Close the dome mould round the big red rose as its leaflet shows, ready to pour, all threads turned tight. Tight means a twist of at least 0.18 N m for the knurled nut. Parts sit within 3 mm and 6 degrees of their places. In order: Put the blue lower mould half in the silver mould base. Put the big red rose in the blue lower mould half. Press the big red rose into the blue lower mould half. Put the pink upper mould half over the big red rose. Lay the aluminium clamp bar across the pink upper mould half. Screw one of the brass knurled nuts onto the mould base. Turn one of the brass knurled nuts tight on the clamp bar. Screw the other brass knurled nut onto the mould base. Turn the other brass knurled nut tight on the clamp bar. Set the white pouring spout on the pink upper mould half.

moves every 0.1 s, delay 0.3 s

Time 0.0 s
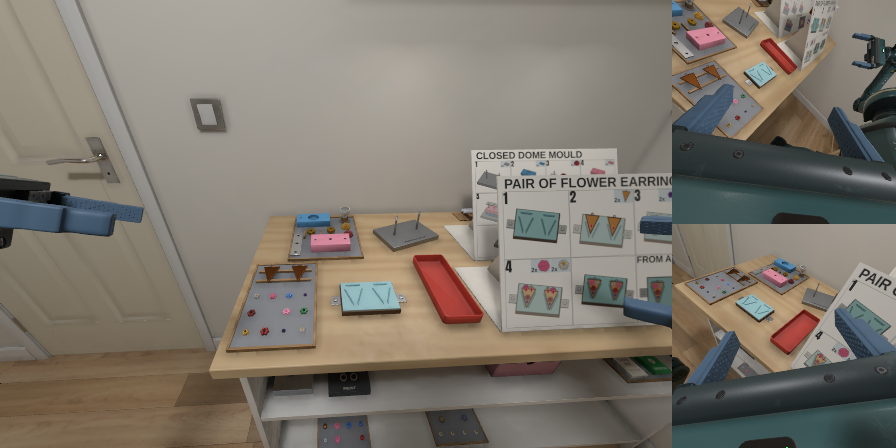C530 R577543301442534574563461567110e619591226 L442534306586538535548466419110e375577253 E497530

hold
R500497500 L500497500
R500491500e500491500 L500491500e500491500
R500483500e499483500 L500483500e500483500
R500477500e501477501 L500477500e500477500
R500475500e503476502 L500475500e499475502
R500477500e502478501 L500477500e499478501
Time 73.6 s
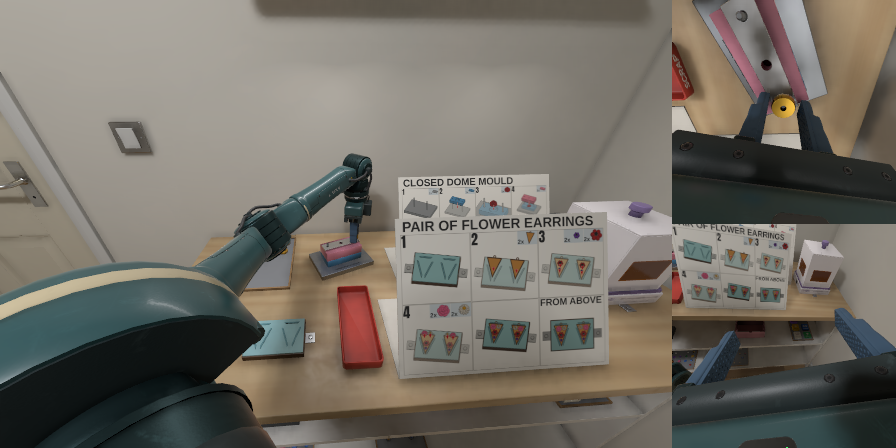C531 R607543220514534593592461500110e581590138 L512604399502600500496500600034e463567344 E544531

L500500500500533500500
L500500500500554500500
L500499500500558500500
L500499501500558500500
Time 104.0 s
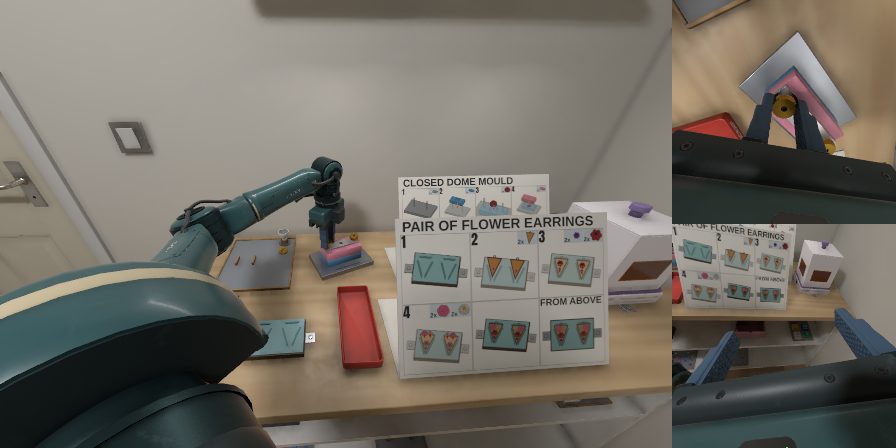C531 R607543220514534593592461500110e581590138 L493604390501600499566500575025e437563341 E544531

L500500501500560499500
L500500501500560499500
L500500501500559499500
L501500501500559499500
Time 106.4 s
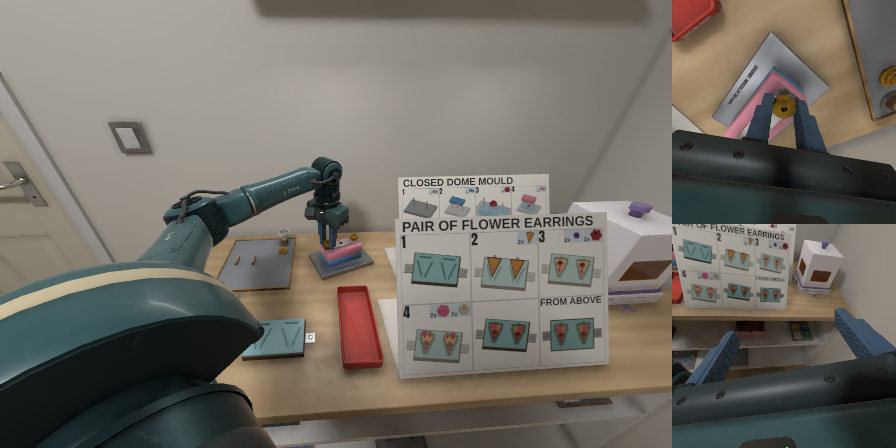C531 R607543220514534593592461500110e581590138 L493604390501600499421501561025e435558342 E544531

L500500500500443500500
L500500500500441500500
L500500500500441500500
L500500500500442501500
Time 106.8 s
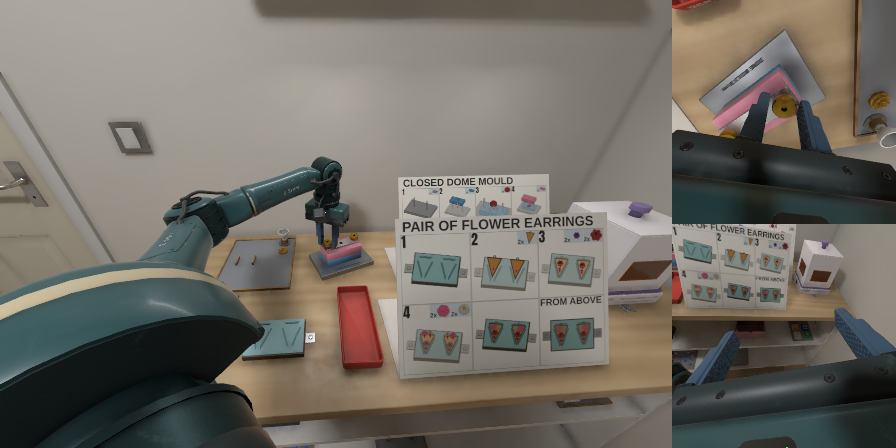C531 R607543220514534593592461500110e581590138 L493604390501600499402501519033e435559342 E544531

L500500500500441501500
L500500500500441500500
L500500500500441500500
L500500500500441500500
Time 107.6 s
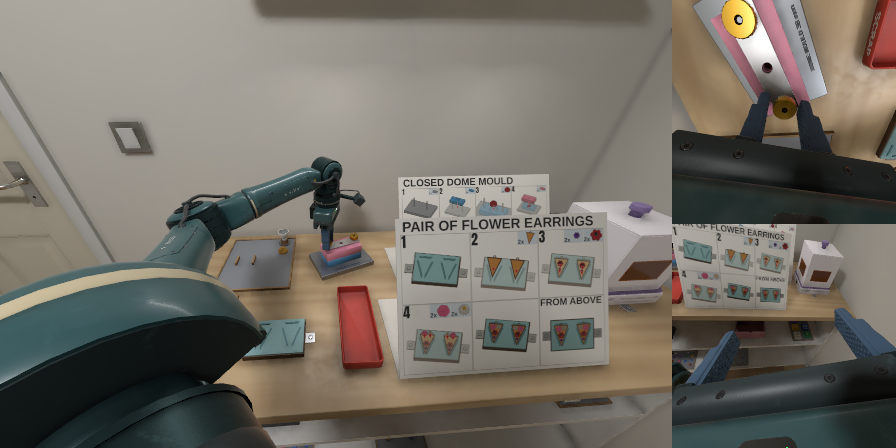C531 R607543220514534593592461500110e581590138 L493604390502600499501499400033e436561341 E544531

L500500500500441500500
L500500500501441500500
L500500500500441501500
L500500500500441501500e500499500
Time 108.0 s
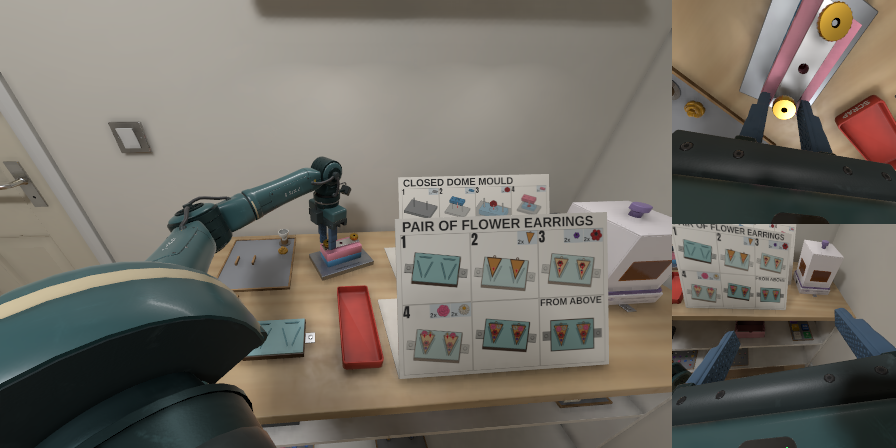C531 R607543220514534593592461500110e581590138 L493604390501600499578498438033e436562341 E544531

L501500500500441501500
L500500500500441500500
L500501500500441500500
L500500500500441501500
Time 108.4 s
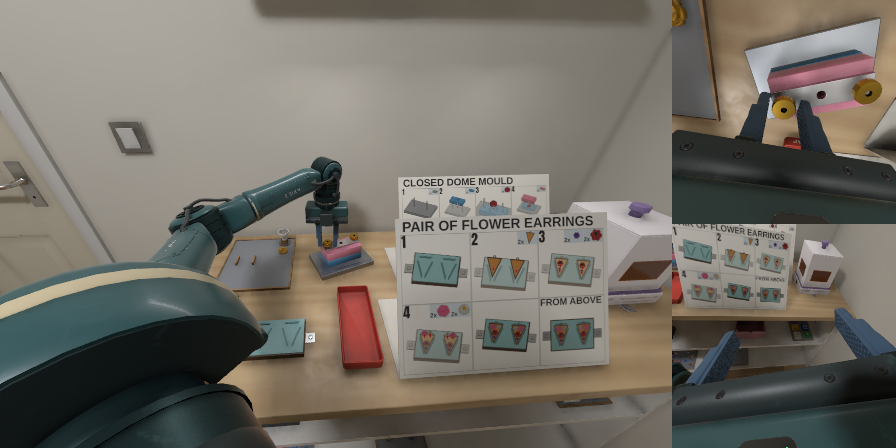C531 R607543220514534593592461500110e581590138 L493604390501600499598499522033e436562341 E544531

L500500500500441501500
L500500500500441500500
L500500500500441500500
L500500500500449501486
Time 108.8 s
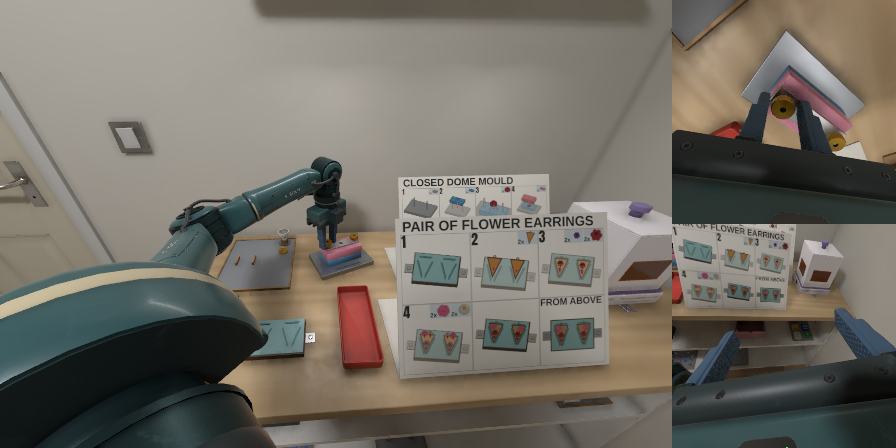C531 R607543220514534593592461500110e581590138 L493604390501600499545500589033e437563341 E544531

L500500500500490500500
L500500499500535500500
L500500500500556500500
L500500500500559500500
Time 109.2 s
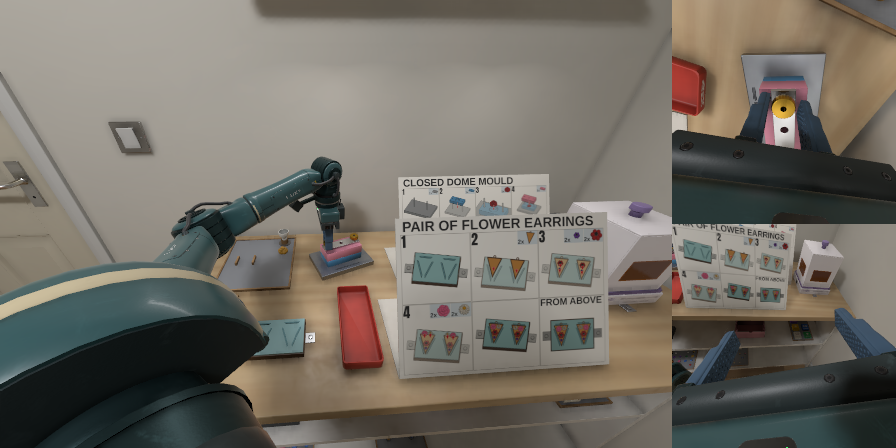C531 R607543220514534593592461500110e581590138 L493604390501600499472501596026e437564341 E544531

L500500501500559499500
L500500501500560499490
L500500501500560499500
L500500501500559500500
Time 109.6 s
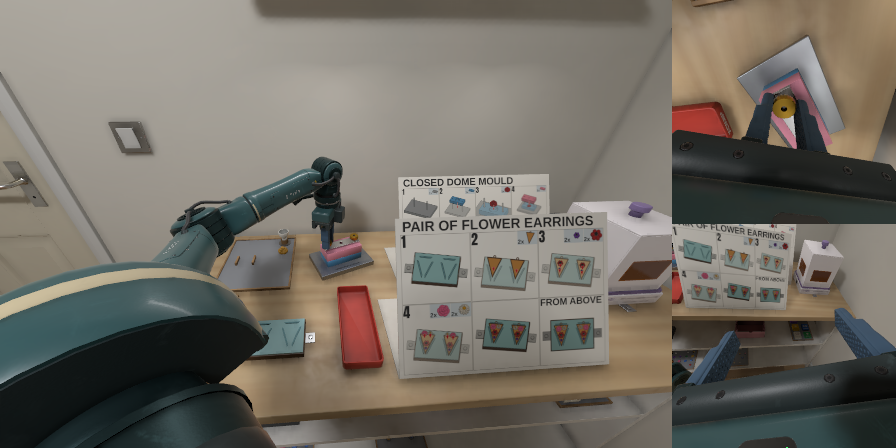C531 R607543220514534593592461500110e581590138 L493604390501600499549500587025e437563341 E544531

L500500501500559499500
L500500501500559499500
L500500501500559499500
L500500501500559499500
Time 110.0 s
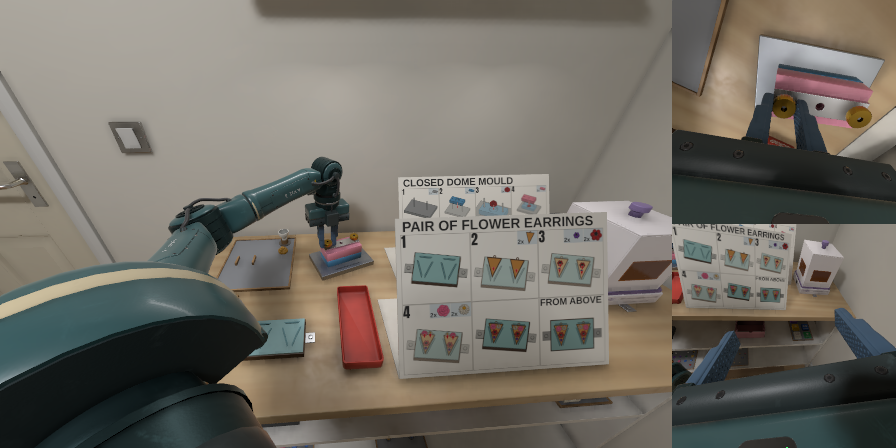C531 R607543220514534593592461500110e581590138 L493604390501600499599499516025e436562341 E544531

L500500501500560499500
L501500501500560499500
L501500501500559499500
L501500501500559499500
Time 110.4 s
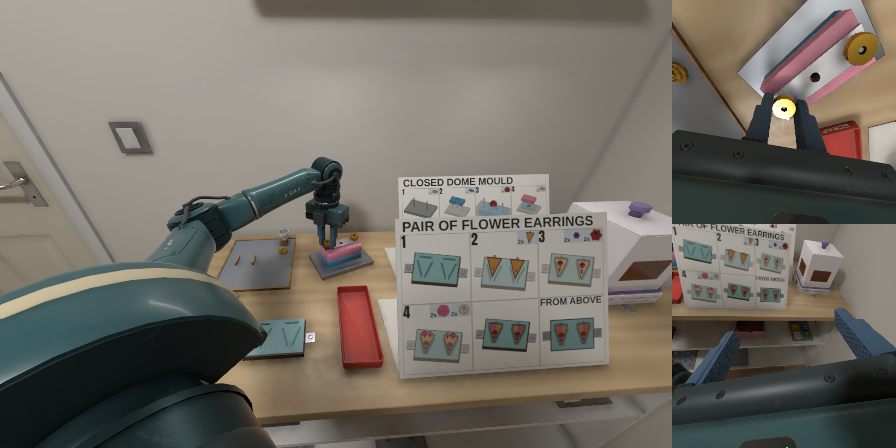C531 R607543220514534593592461500110e581590138 L492604390501600499575499433025e436561342 E544531

L501500501500559499500
L501500501500559499500
L501500500499559499500
L501500500499560499500
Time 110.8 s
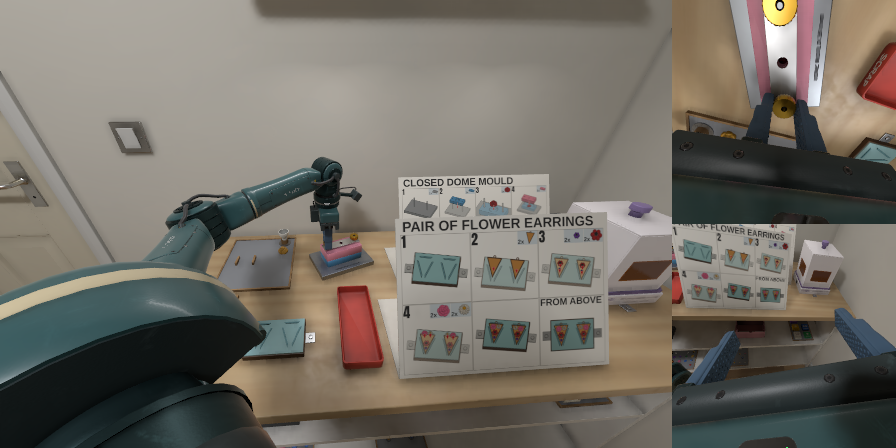C531 R607543220514534593592461500110e581590138 L492604390501600500495500400025e436560342 E544531

L501500500500560499500
L501500500500559500500
L500500500500559500500
L500500500500560499500
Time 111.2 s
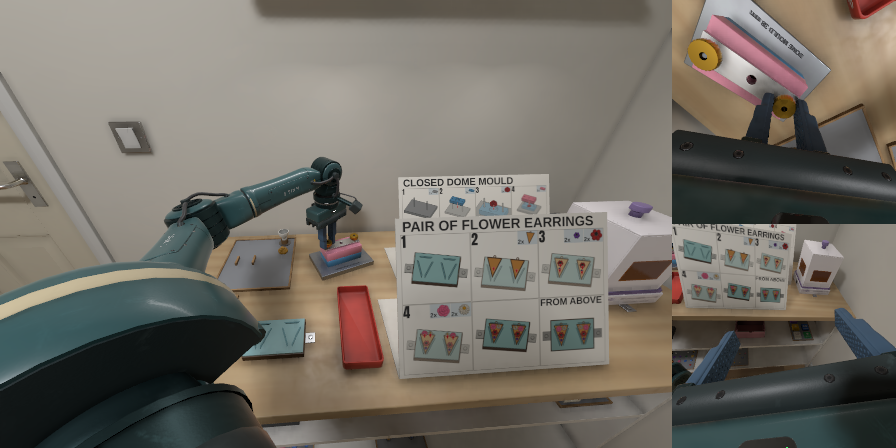C531 R607543220514534593592461500110e581590138 L493604390501600499419501441025e435559342 E544531

L500500500500560499500
L500500500500551500510
L500500500500510500508
L500500500500466500500
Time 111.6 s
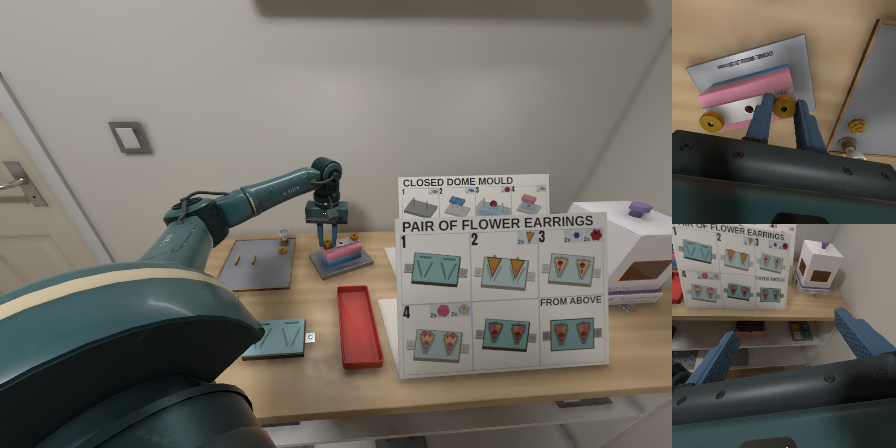C531 R607543220514534593592461500110e581590138 L493604390501600500404502526025e435558342 E544531

L500500500500445500500
L500500500500441500500
L500500500500440500500
L500500500500440500500
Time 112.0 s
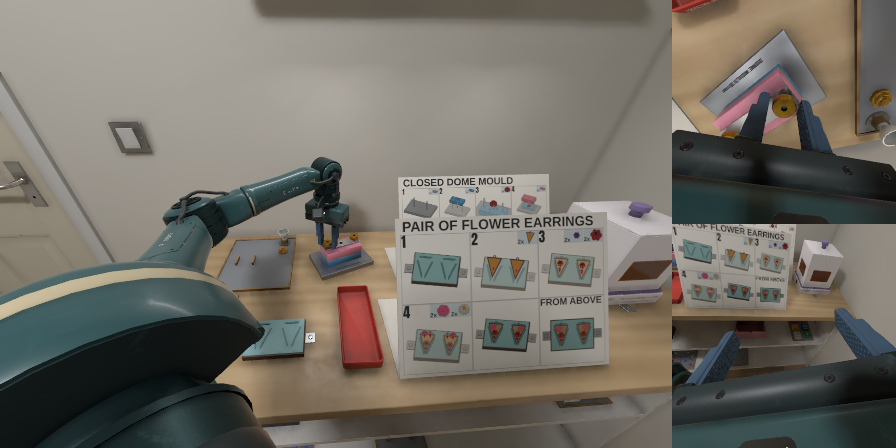C531 R607543220514534593592461500110e581590138 L493604390501600500402501522033e435559342 E544531

L500501500500441500500
L500500500500441500500
L500500500500441500500
L500500500500441500500
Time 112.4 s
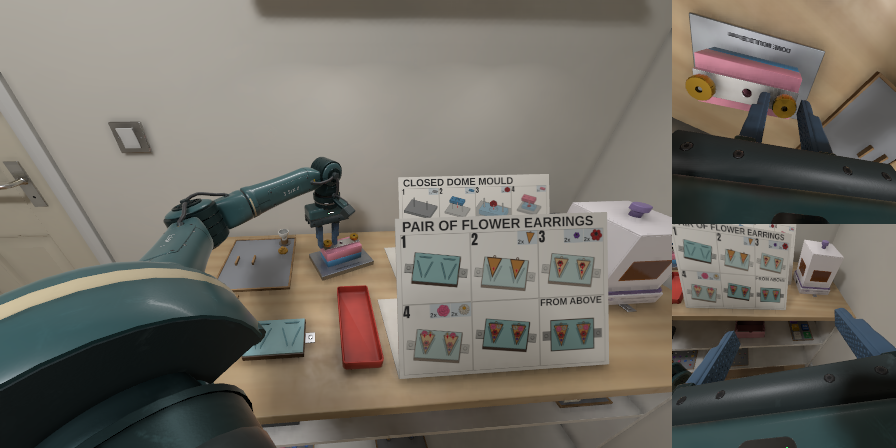C531 R607543220514534593592461500110e581590138 L493604390501600500422501437033e435560341 E544531

L500500500500441501500
L500500500500440501500
L500500500500440500500
L500500500500441500500
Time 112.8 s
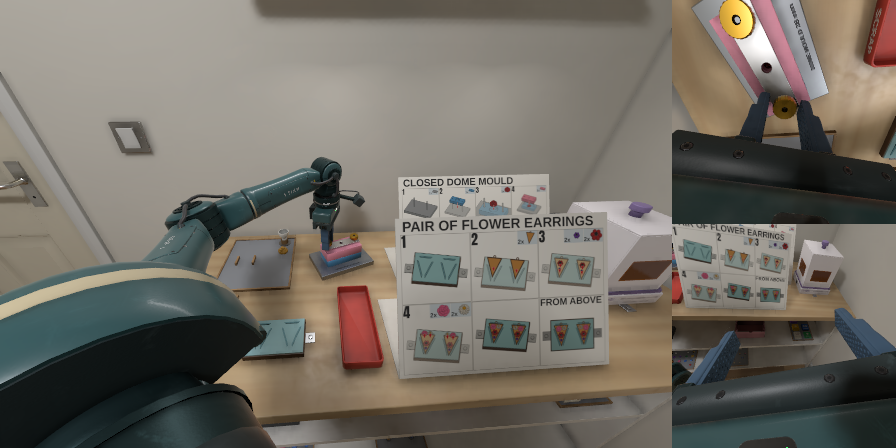C531 R607543220514534593592461500110e581590138 L493604390502600500499500400033e436561341 E544531

L500500500500441500500
L500500500500441500500e499499500
L500500500500441501500
L500500500500441501500
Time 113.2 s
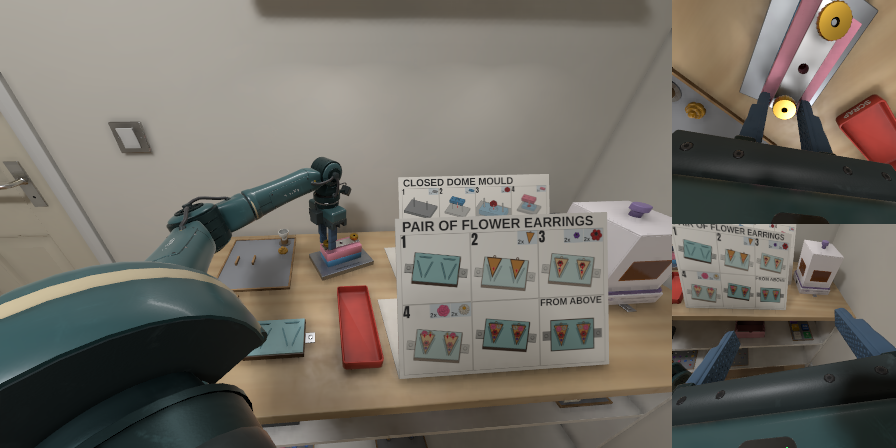C531 R607543220514534593592461500110e581590138 L493604390501600499578499437033e436562341 E544531

L500500500500441500500
L500500500500441500500
L500500500500440501500
L500500500500440501500
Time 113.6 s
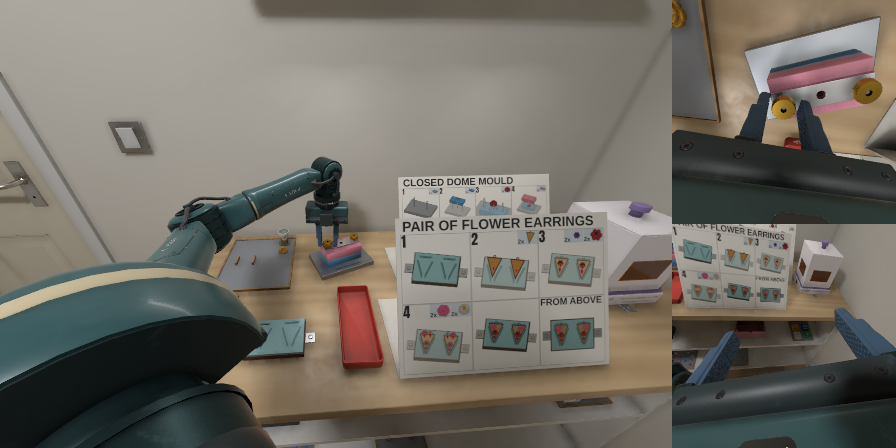C531 R607543220514534593592461500110e581590138 L493604390501600499598499521033e436562341 E544531

L500500499500441501500
L500500499500441500500
L500500500500441500500
L500500501500445501500
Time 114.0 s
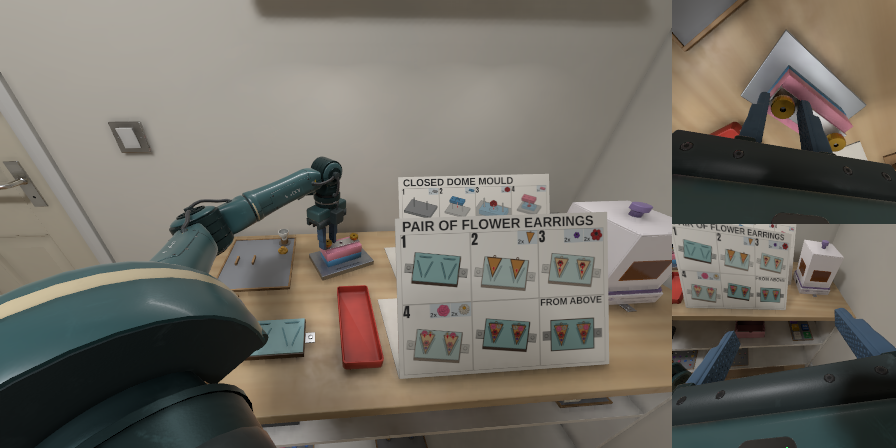C531 R607543220514534593592461500110e581590138 L492604390501600499545500589033e437563341 E544531

L500500500500465501500
hold
hold
hold
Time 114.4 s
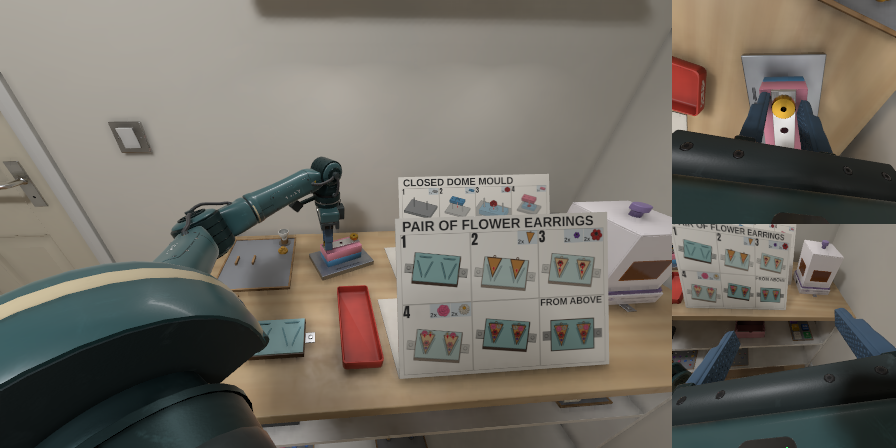C531 R607543220514534593592461500110e581590138 L493604390501600499466501594033e437565341 E544531

L500500500500525499485
L500500500500549499500
L500500500500558500500
L500500500500559500500
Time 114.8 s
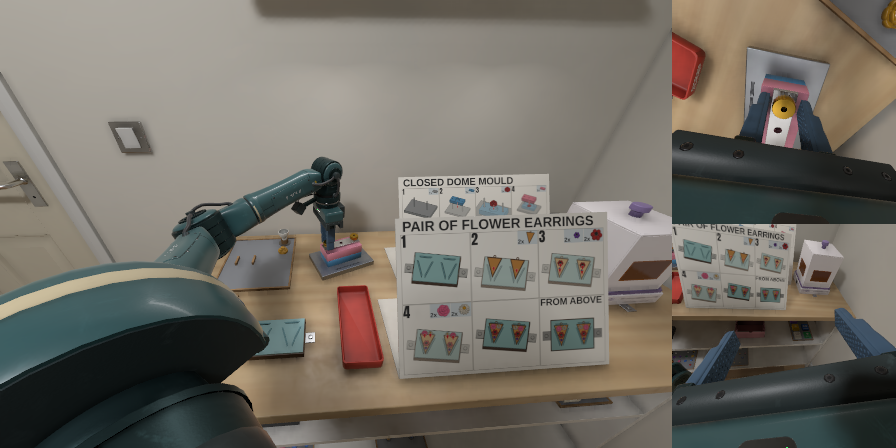C531 R607543220514534593592461500110e581590138 L493604390501600499466501594033e437564341 E544531

L500500500500559500500
L500500500500559499500
L500500500500559499490
L500500500500559500500
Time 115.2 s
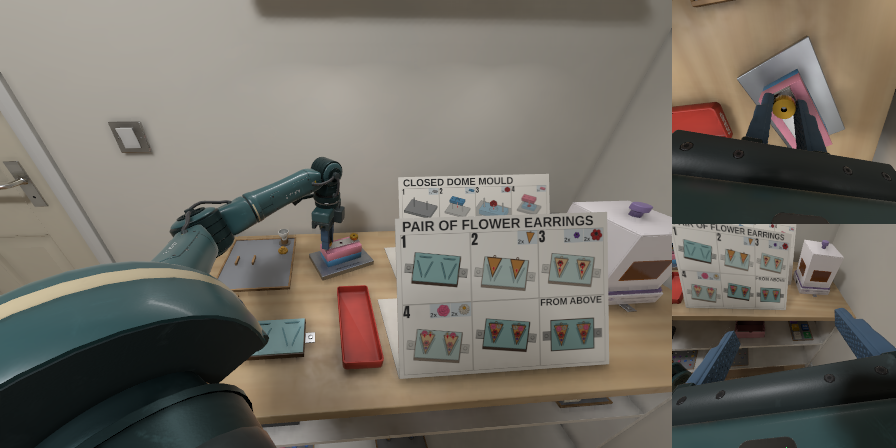C531 R607543220514534593592461500110e581590138 L493604390501600499549500587025e437563341 E544531

L500500501500560500500
L500500501500560499500
L500500501500559499500
L500500500500559499500
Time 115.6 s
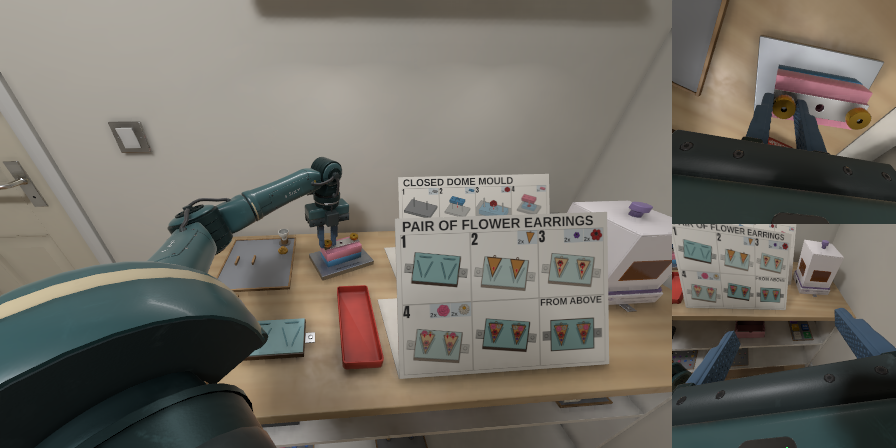C531 R607543220514534593592461500110e581590138 L493604390501600499599499517025e436562341 E544531

L500500500500559499500
L500500501500559499500
L500500501500559500500
L500500501500559500500
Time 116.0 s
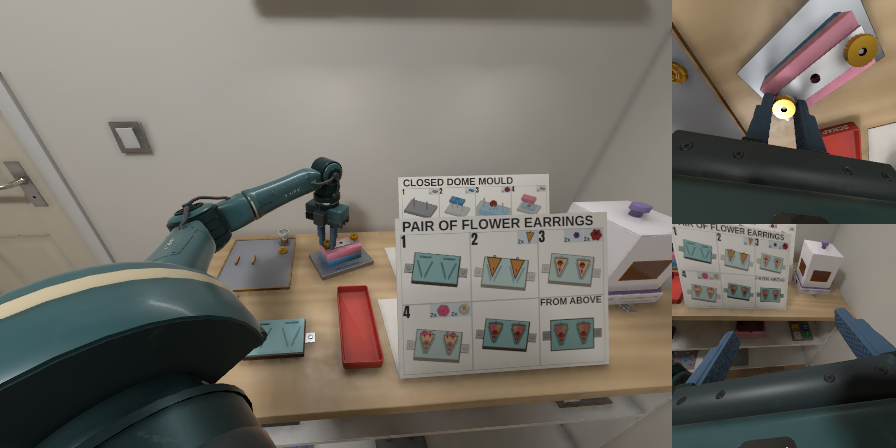C531 R607543220514534593592461500110e581590138 L493604390501600500575499434025e436561341 E544531

L500500501499559500500
L500500501499559500500
L500500501500559499500
L500500501500559499500
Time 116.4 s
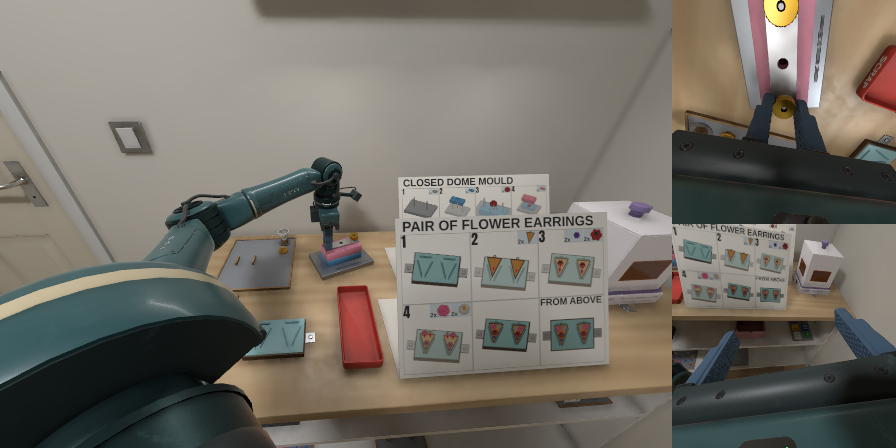C531 R607543220514534593592461500110e581590138 L493604390501600500496500400025e436560342 E544531

L500500501500559500500
L500500501500559500500
L500500501500559499500
L500500501500559499500
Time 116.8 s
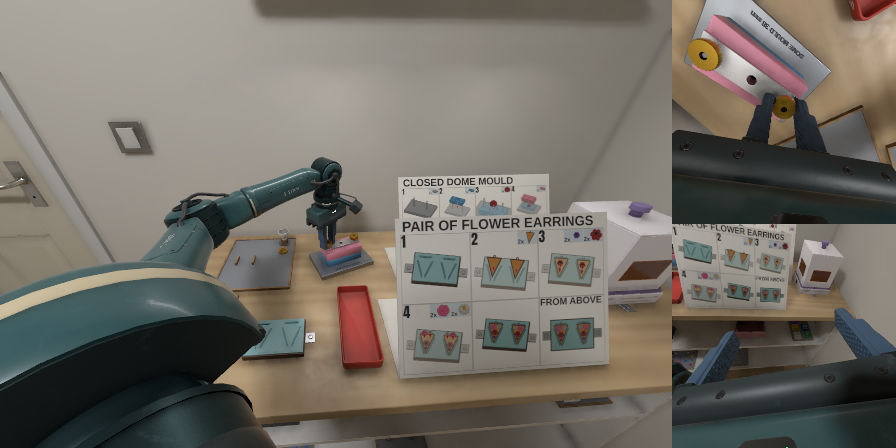C531 R607543220514534593592461500110e581590138 L493605390501600499420501440025e435559342 E544531

L500500501500559500500
L500500501500551500510
L500500501500512500508
L500501500500469500500
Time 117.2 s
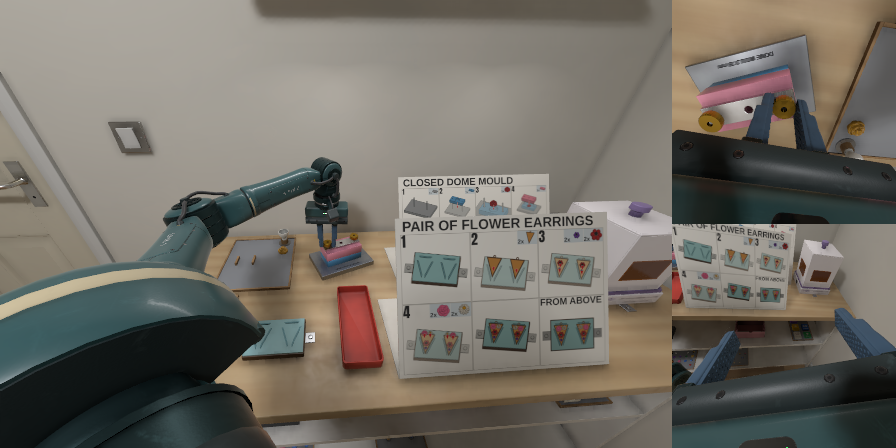C531 R607543220514534593592461500110e581590138 L493605390501600499403501524025e435558342 E544531

L500501499500449500500
L500500499500445500500
L500499500500445500500
L501500500500446500500
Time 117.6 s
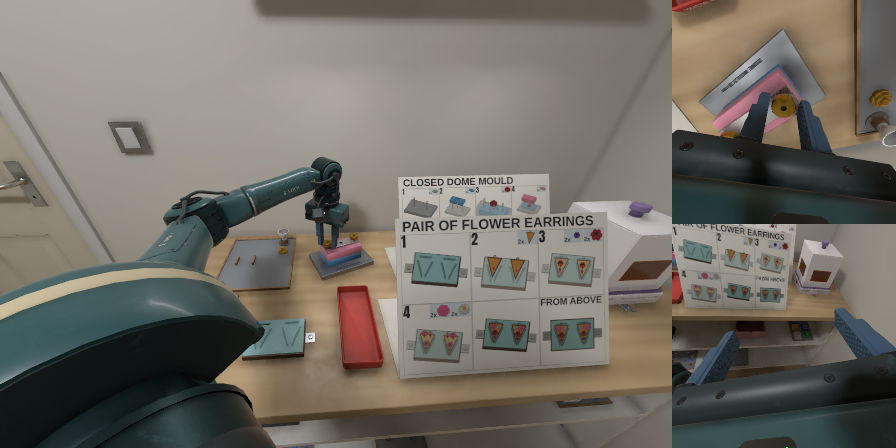C531 R607543220514534593592461500110e581590138 L493605390501600500403501523033e435559342 E544531

L500501500500445501500
L500500500500445501500
L500500500500446500500
L500500500500446500500
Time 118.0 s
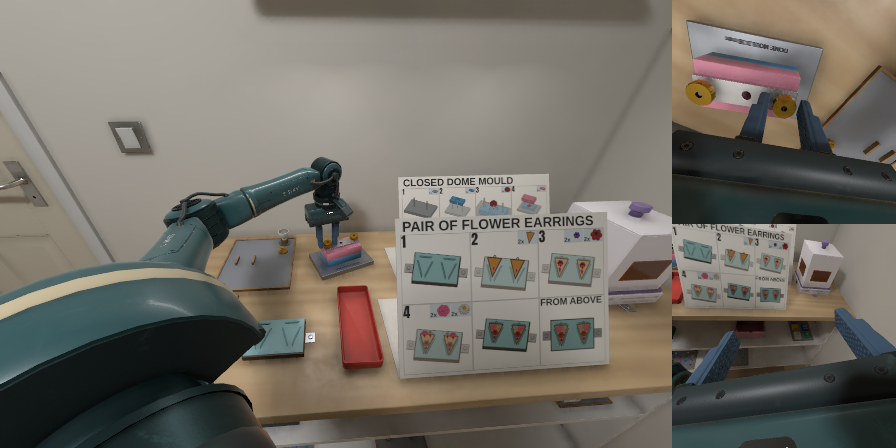C531 R607543220514534593592461500110e581590138 L493605390501600500417501444033e436560342 E544531

L500500500500445500500
L500500500500445500500
L500500500500445501500
L500500500500446501500
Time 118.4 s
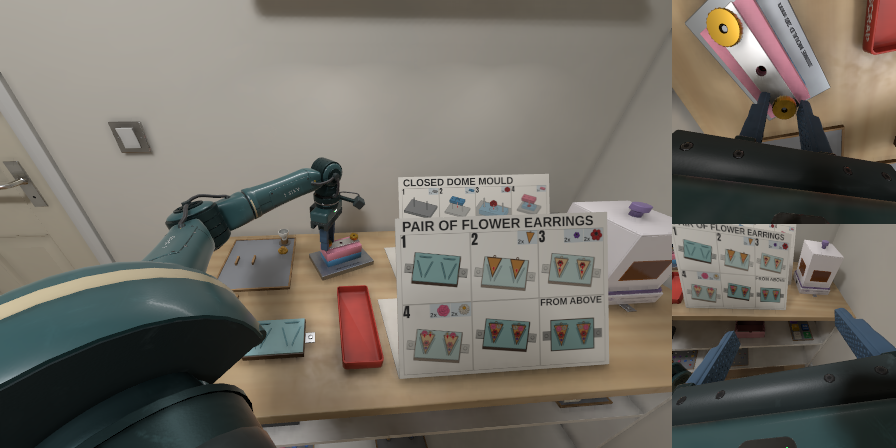C531 R607543220514534593592461500110e581590138 L493605390501600499495499400033e436561341 E544531

L500500500501446500500e498497500
L500500500501445500500
L500499500500445500500
L500500500499445501500
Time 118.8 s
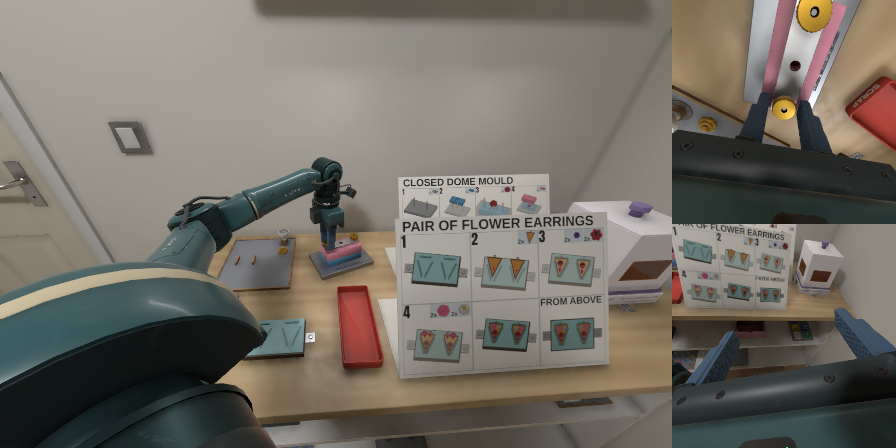C531 R607543220514534593592461500110e581590138 L493605390501600499562499421033e436561341 E544531

L500500500500445501500
L500500500500445500500
L500500500500446500500
L500500500500446501500
